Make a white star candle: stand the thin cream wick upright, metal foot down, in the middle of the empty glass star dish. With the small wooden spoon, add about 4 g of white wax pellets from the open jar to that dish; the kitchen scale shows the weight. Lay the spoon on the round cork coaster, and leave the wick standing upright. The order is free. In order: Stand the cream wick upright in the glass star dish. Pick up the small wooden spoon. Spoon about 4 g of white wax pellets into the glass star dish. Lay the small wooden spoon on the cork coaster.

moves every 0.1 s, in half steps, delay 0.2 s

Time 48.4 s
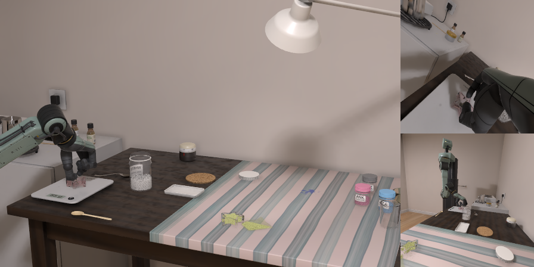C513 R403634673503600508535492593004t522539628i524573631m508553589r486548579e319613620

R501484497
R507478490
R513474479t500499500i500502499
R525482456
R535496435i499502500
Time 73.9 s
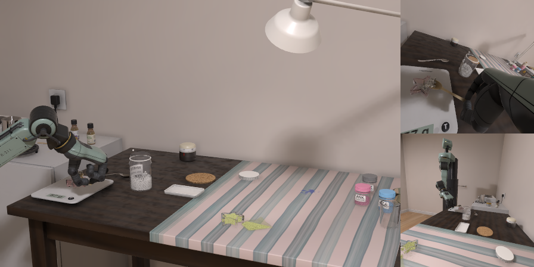C513 R418631645496598517588495548000t523544629i525565631m508555576r486552567e318613616

hold
hold
R499498503494502496500
R498496505488502492500
R497490508480502489500
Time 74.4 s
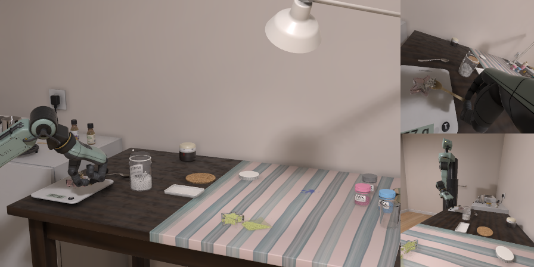C513 R418631645497599516588495547000t523544629i525565631m508555576r486552567e318613616

R495482509474504485500
R493476510470502482500
R492474512469500483500
R493474514469500483500
R493474514471500484500
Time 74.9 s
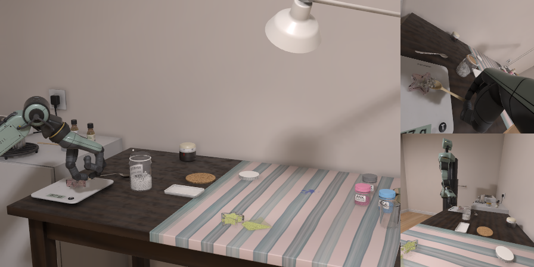C513 R418627646510599494588494547000t523544629i525565631m508555576r486552567e314613618

R491474515471500484500
R490474517470500482500
R489474520470500482500
R487476521471498484500
R487478521471498484500
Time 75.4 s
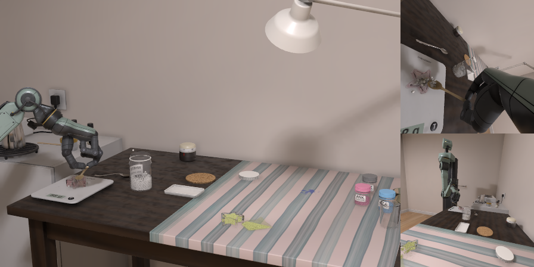C513 R416619649526591466587493548000t523544629i525565631m508555576r486552567e311614620

R488478523471500484500
R489480525471500484500
R487482525471500484500
R486484523471500484500
R485486526472500486500
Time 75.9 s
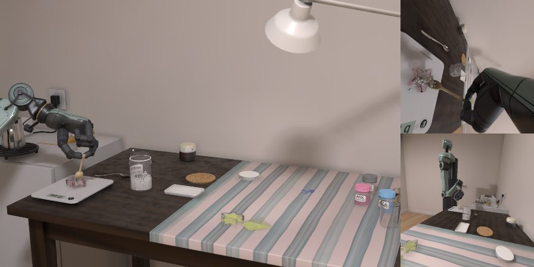C513 R413612654539573443586493550000t522544629i525565631m508555576r486552567e310614622

R485488526472500486500
R485490526471500484500t501505498
R487492521477500488500
R491494515485500491500
R498496505
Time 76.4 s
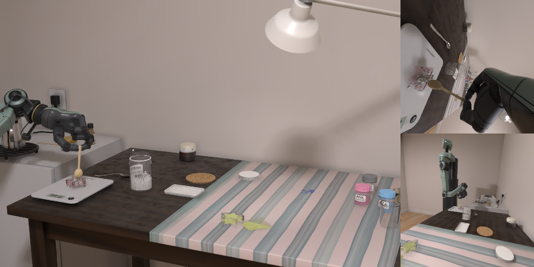C513 R409607661548548427585494552000t523544629i525565631m508555576r486552567e309614624

R501494497503500501500
R506490489510500507500
R510486483516500511500
R514484477521500513500
R515486474523500512500
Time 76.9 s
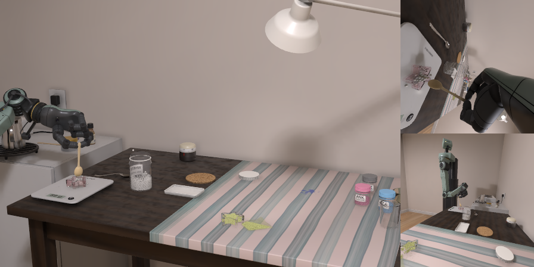C513 R409605660548549427585494552000t523544629i525565631m508555576r486552567e309614625

R511490480517500508500
R506494489511500504500
R504496494505500502500
hold
hold
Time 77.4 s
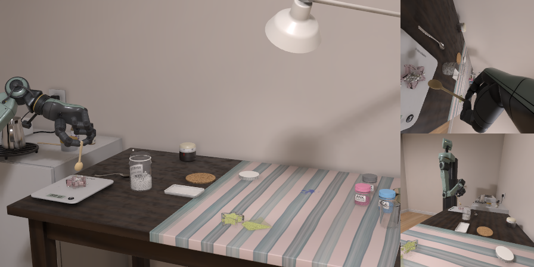C513 R412603656543563436586493551000t523544629i525565631m508555576r486552567e312613625

hold
hold
R500500500501500502500
hold
hold
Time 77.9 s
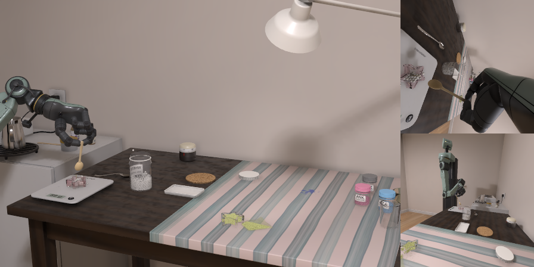C513 R412603656543563436586494551000t523544629i525565631m508555576r486552567e312613625

hold
hold
hold
hold
hold
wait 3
